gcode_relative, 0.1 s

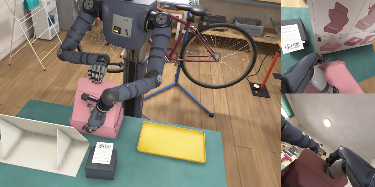R 499 76 248, 85 30 -44, 39 20 90, 2, tips 15 36 125, 22 53 126, 4 51 126, -13 51 122, -28 53 109. L 622 80 118, -43 -71 -56, -66 -18 73, 96, tips 16 8 123, 21 -105 125, 4 -105 126, -12 -106 122, -27 -101 104. Base. Camera 1345 619 969, -74 -28 -62, -41 91 7

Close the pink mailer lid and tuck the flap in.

T1 G91 G1 X-4.0 Y-1.4 Z-4.2 A1.3 B-3.7 C-0.1 S0.2
T1 M100 (thumb) 2.1 10.6 -7.2
T1 M100 (index) -1.1 -4.9 -3.1
T1 M100 (middle) 0.2 -2.6 -1.4
T1 M100 (little) 0.8 1.2 -0.8
